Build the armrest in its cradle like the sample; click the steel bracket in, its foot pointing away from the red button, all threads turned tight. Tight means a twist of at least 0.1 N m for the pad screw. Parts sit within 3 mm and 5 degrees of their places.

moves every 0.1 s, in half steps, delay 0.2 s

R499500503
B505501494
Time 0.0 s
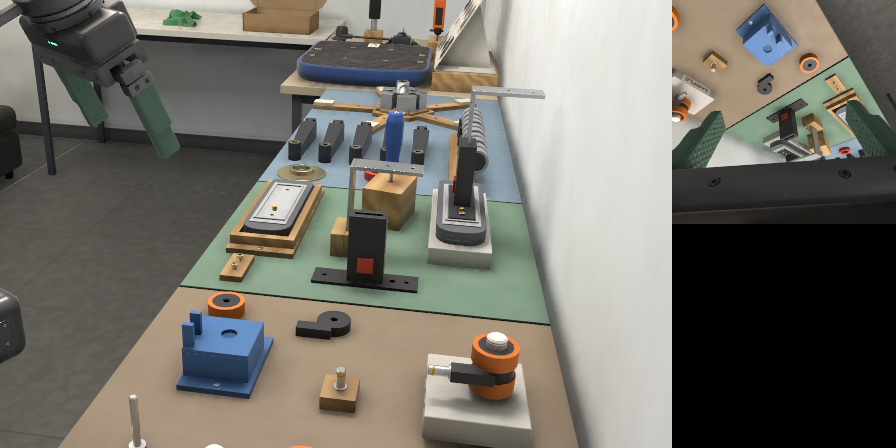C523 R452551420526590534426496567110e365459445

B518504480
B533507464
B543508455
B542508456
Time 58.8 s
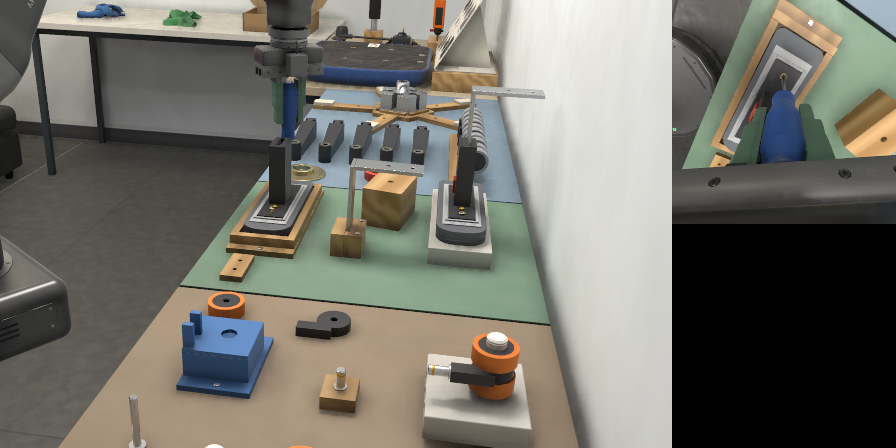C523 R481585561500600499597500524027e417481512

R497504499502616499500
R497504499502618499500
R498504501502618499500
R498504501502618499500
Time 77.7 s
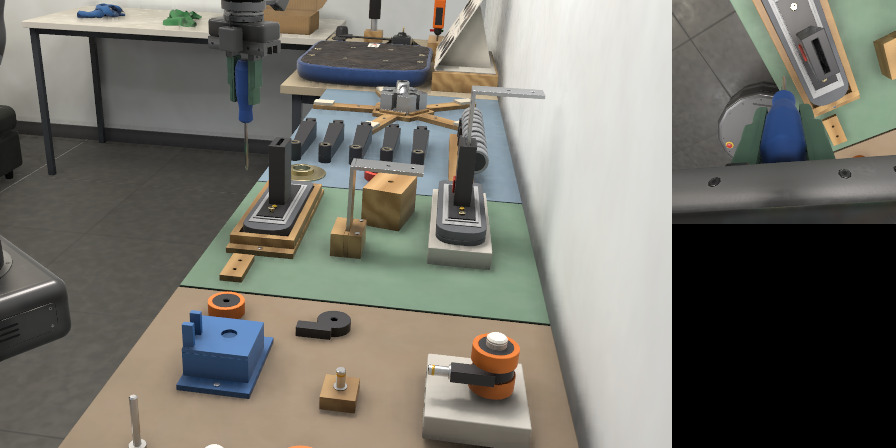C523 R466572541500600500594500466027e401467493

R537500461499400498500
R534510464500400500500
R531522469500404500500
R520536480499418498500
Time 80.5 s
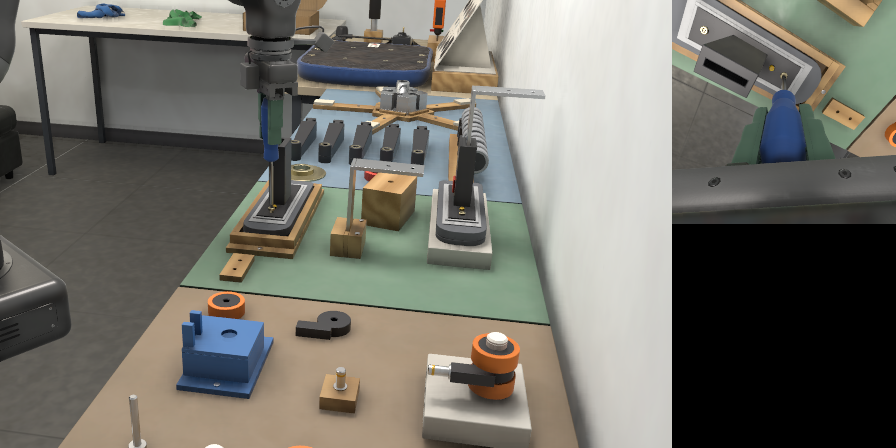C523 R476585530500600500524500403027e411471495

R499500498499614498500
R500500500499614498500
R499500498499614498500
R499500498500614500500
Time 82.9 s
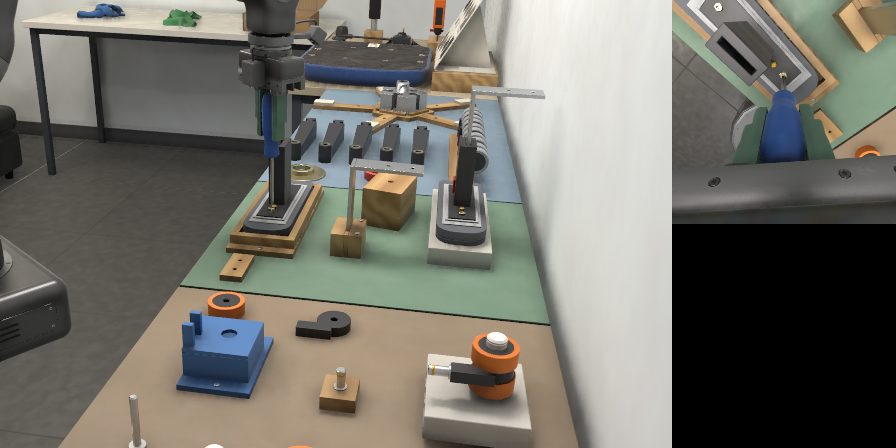C523 R476583530500600500582500443027e410470494

R499498498500386500500
R500498500500386500500
R500498500500386500500
R500498500500384500500
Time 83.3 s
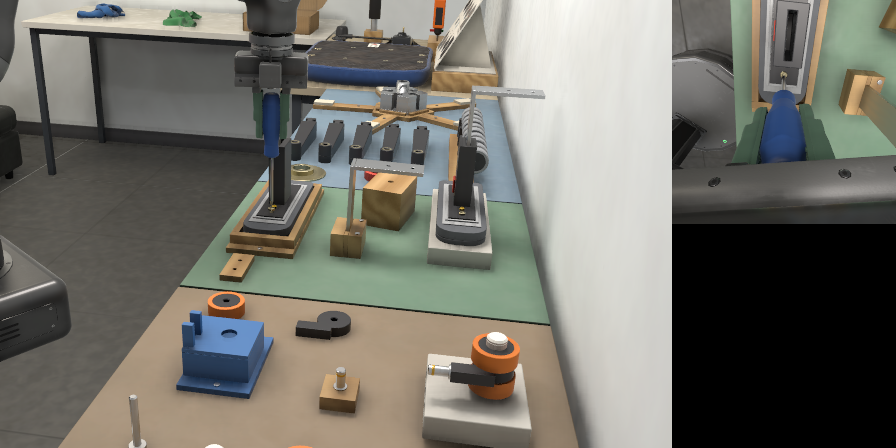C523 R477583530500600500599500513027e410470494

R498498501502384499500
R498498501502386499500
R497498499500386500500
R498498501499386498500
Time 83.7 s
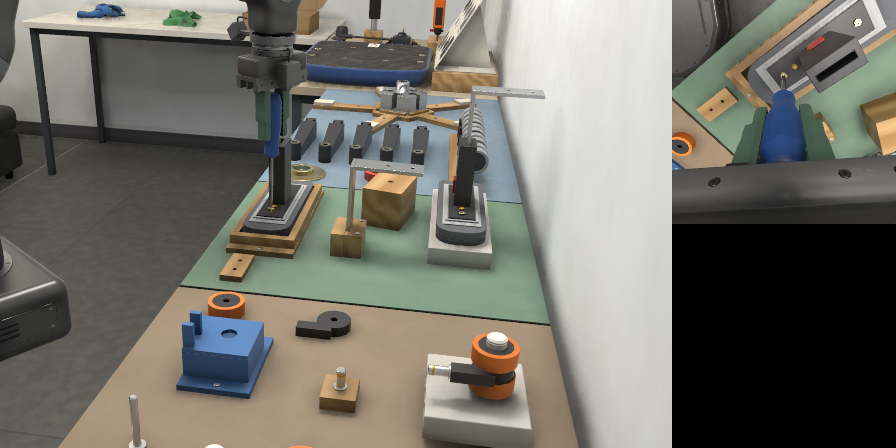C523 R477583530500600500546500589027e410471494

R498500501500394500500
R497506499500432500500
R499512498500482500500
R499510498502544499500
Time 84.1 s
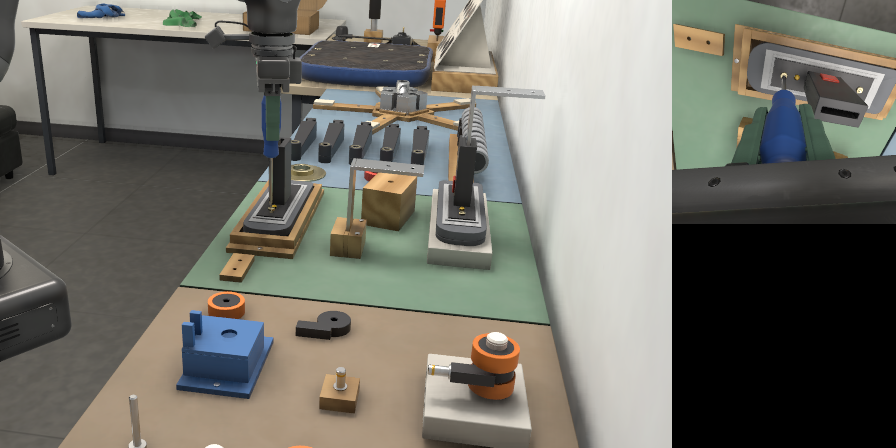C523 R477584530500600500477500597027e411471495

R497504497500592500500
R497502497500612500500
R497502497500616500500
R497502497501616502500
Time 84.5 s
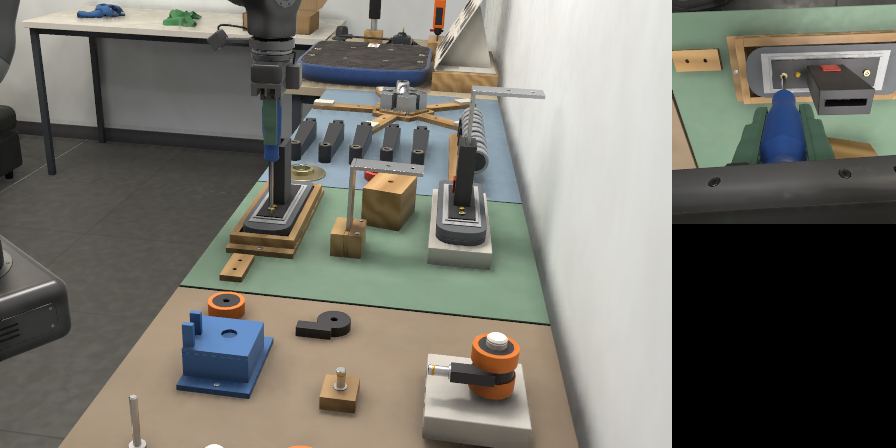C523 R477585530501600500530500595027e411471495

R497502499501616502500
R497502499501618502500
R497502499500618500500
R497502499500618500500
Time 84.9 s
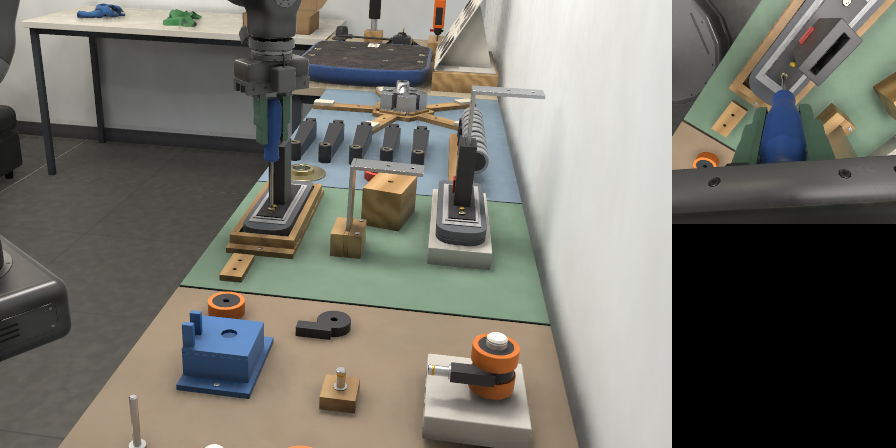C523 R477585530500600500592500540027e411471495

R497502499502616499500
R497502499502616499500
R498502501500618500500
R498502501500618500500
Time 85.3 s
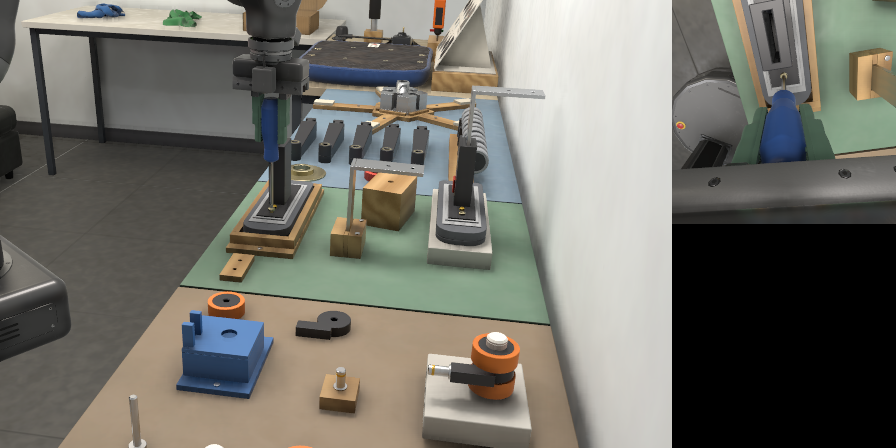C523 R476585530500600500590500457027e411471495

R498502501499616498500
R498502501499616498500
R500502500500618500500
R500502500500618500500
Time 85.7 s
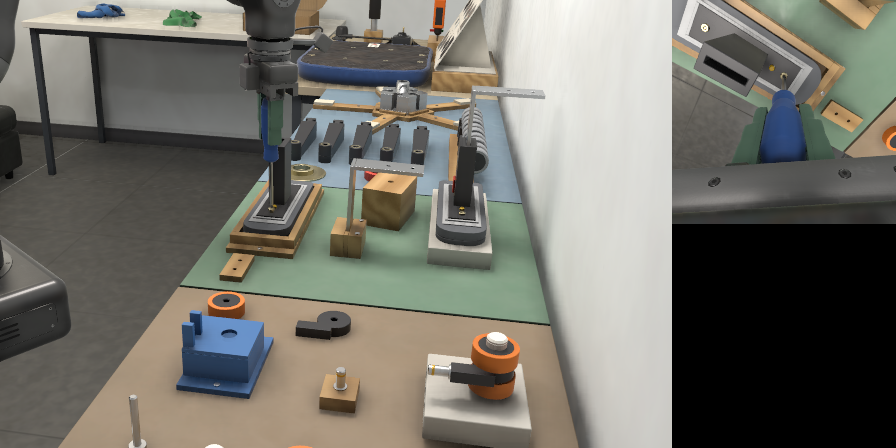C523 R476585530500600500527500404027e411471495

R500502500499618498500
R500502500499618498500
R499502498499616498500
R499502498500616500500
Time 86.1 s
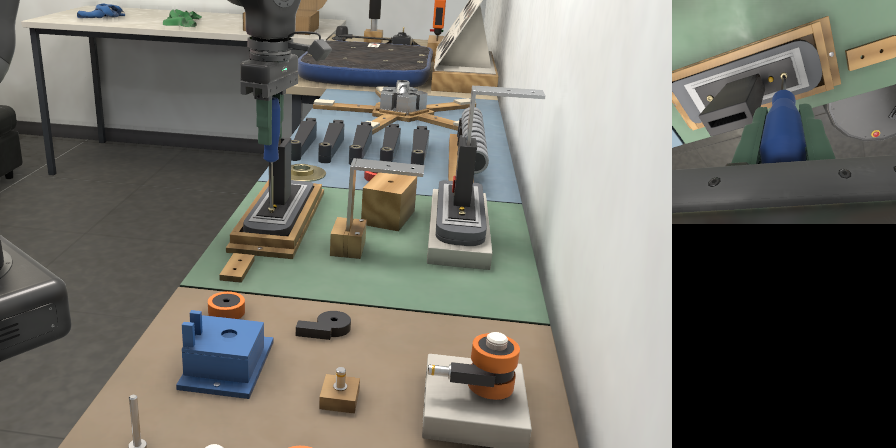C523 R476585531500600500444500417027e411471495

R499502498500610500500
R499502498498570501500
R499502498498526501500
hold
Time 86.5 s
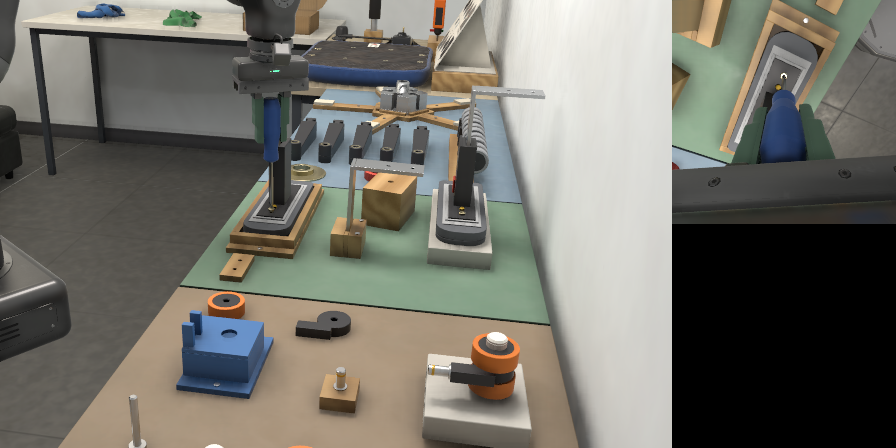C523 R476585531500600501404500473027e411471495

hold
R499494496497498499500
R499488496497486499500
R497488497498446501500
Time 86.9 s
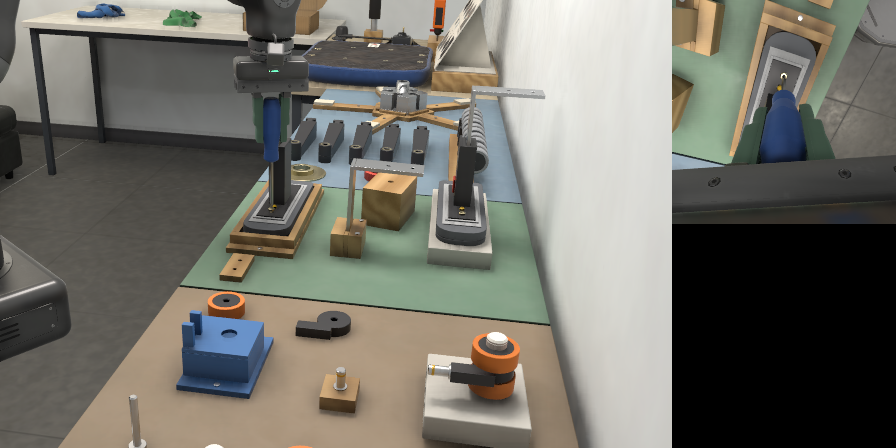C523 R476585531500600501403500475027e410471495

R497492499500408500500
R497496499500390500500
R497498497500386500500
R499498496500386500500
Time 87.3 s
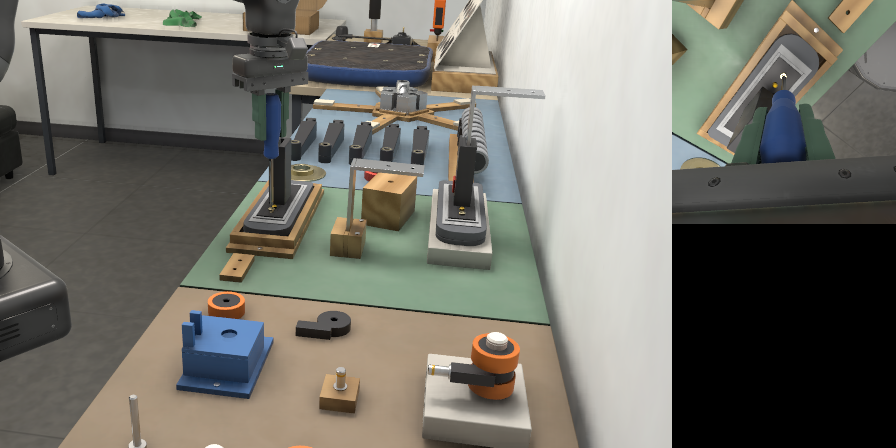C523 R476583530500600500433500426027e410470494

R499498498500386500500
R499498498500386500500
R499498498500386500500
R499498496500386500500
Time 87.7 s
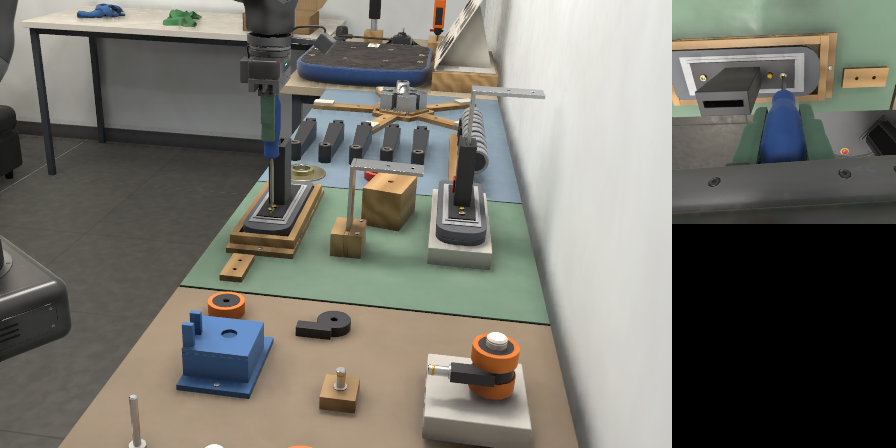C523 R476583530500600500511500401027e410470494

R499498498500386500500
R499498498500386500500
R499498498500386500500
R499498498500386500500
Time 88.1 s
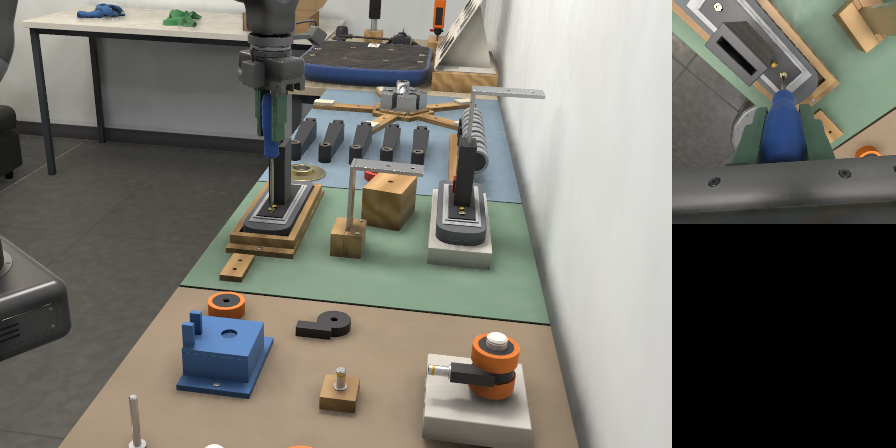C523 R476583530500600500582500443027e410470494

R500500500500386500500
R500500500499384498500
R500498500499384498500
R499496498500386500500
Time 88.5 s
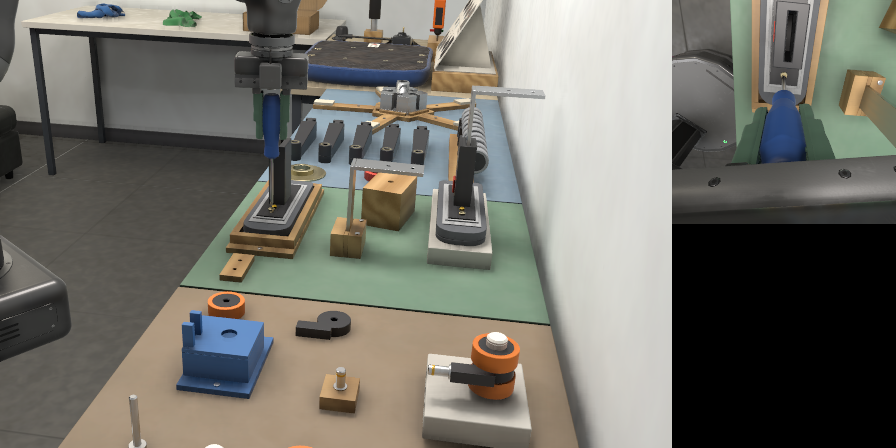C523 R477583530500600500597500524027e410471494

R499498498500386500500
R498500501500386500500
R498498501500386500500
R498498501500386500500
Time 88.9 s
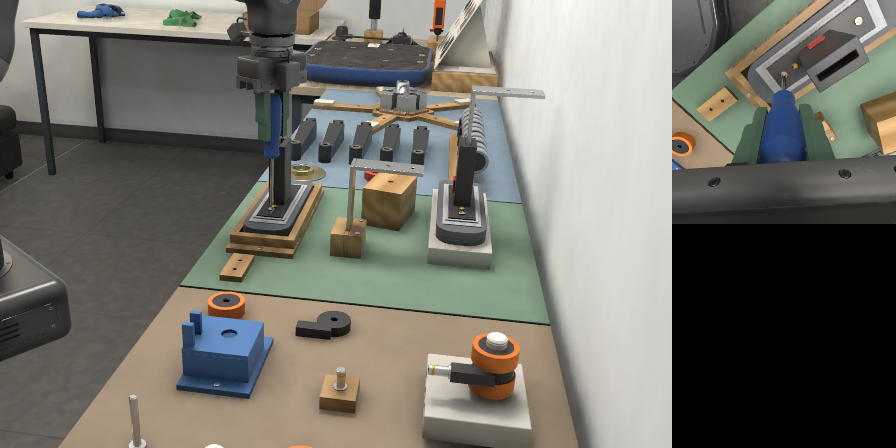C523 R477583530500600500546500589027e410471494

R498500501500394500500
R497506499500432500500
R497512499500482500500
R499510498502544499500
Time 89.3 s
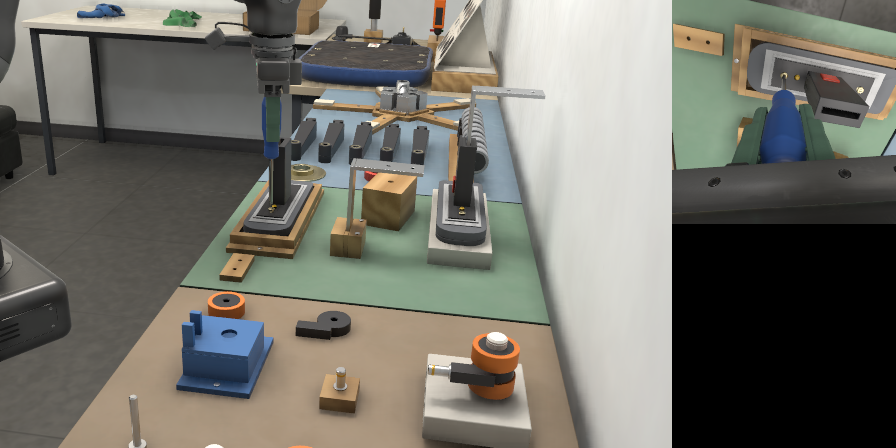C523 R477584530500600500478500597027e411471495

R499504496500590500500
R499502496500612500500
R497502499500616500500
R497502499500618500500
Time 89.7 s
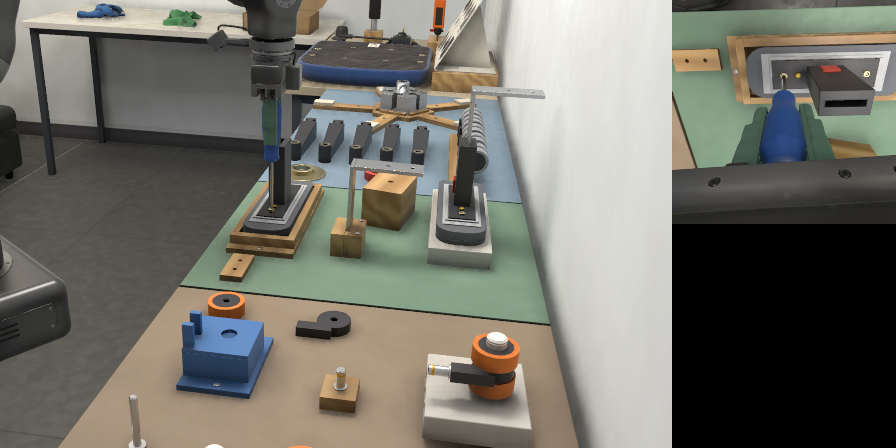C523 R477585530500600500529500596027e411471495

R497502499500618500500
R497502497502618499500
R497502497502618499500
R497502499500618500500
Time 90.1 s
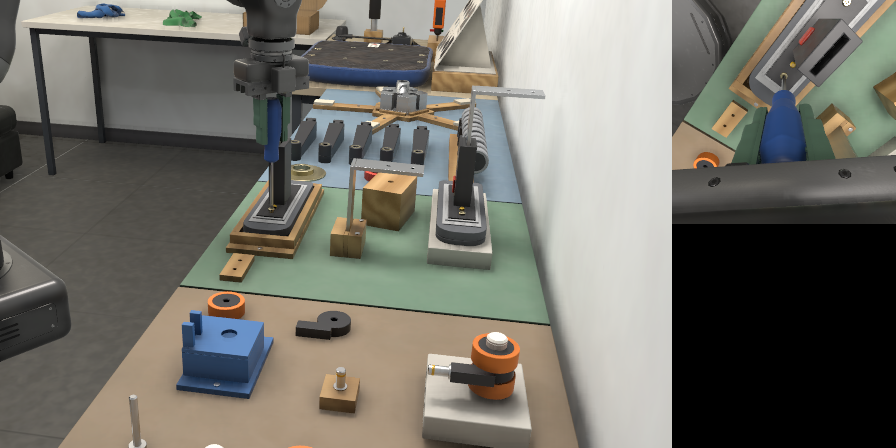C523 R477585530500600500592500540027e411471495

R498502501500618500500
R497502499500616500500
R497502499502616499500
R497502499500618500500
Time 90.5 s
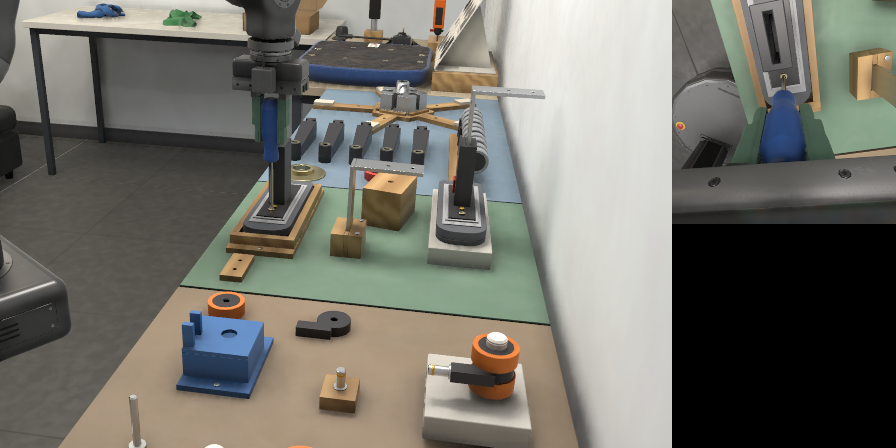C523 R476585530500600500590500457027e411471495

R498502501500618500500
R498502501500618500500
R500502500500618500500
R500502500500618500500
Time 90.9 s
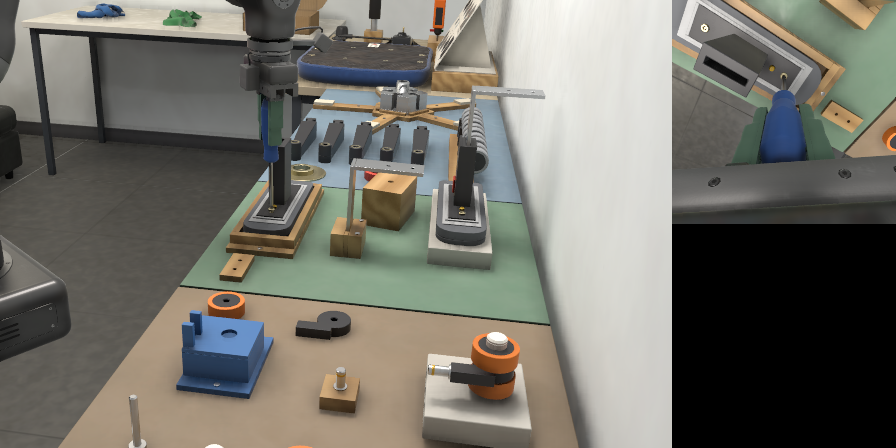C523 R476585530500600500527500404027e411471495

R500502500500618500500
R500502500499618498500
R500502500499616498500
R499502498499616498500
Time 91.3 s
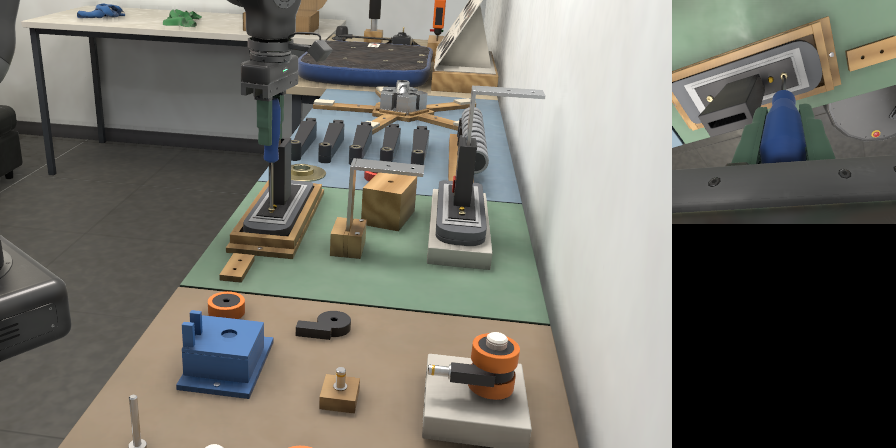C523 R476585530500600500444500417027e411471495

R499502498500610500500
R499502498500570500500
R499502498498528501500
hold
